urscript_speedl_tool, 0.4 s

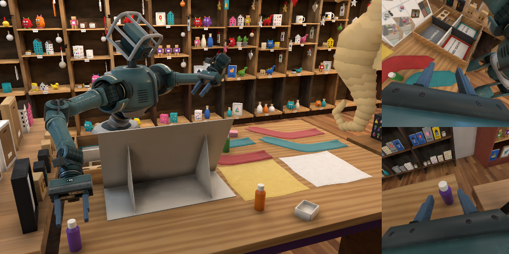R -313 489 673, 28 48 -83, -95 1 -31, 56. L 31 322 1406, -59 66 -47, -62 0 78, 50. Base. Camera 560, 0 33 94, 100 1 0

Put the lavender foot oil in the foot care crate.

speedl(in_tool([-0.004, -0.001, 0.024, -0.01, 0.02, -0.01]), a=5) # right
rq_move(126) # right
speedl(in_tool([0.000, 0.000, 0.000, 0.00, 0.00, 0.00]), a=5) # left
rq_move(139) # left
set_base([0.000, 0.000, 0.000])
